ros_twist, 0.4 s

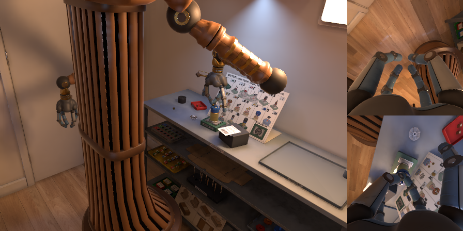R 493 -104 955, 0 1 -100, 96 -29 0, 0, tips 0 -10 180, 115 0 177, 2 4 177, -116 0 177. L -115 559 701, 0 0 -100, 98 17 0, 30, tips 0 25 179, 24 0 179, 0 -25 179, -25 0 179. Base. Camera -653 -1022 1589, 60 66 -45, 76 -65 5

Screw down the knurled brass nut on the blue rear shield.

right_twist: {linear: {x: 0.000, y: 0.001, z: 0.023}, angular: {x: -0.01, y: 0.00, z: -0.84}}
right_gripper: {position: 0.000}
right_thumb: {thumb_x: 0.000, thumb_y: 0.000, thumb_z: 0.000}
right_index: {index_x: 0.000, index_y: 0.000, index_z: 0.000}
right_middle: {middle_x: 0.000, middle_y: 0.000, middle_z: 0.000}
right_ring: {ring_x: 0.000, ring_y: 0.000, ring_z: 0.000}
left_twist: {linear: {x: 0.000, y: 0.000, z: 0.000}, angular: {x: 0.00, y: 0.00, z: 0.00}}
left_gripper: {position: 0.030}
left_thumb: {thumb_x: 0.000, thumb_y: 0.000, thumb_z: 0.000}
left_index: {index_x: 0.000, index_y: 0.000, index_z: 0.000}
left_middle: {middle_x: 0.000, middle_y: 0.000, middle_z: 0.000}
left_ring: {ring_x: 0.000, ring_y: 0.000, ring_z: 0.000}
cmd_vel: {linear: {x: 0.000, y: 0.000}, angular: {z: 0.000}}
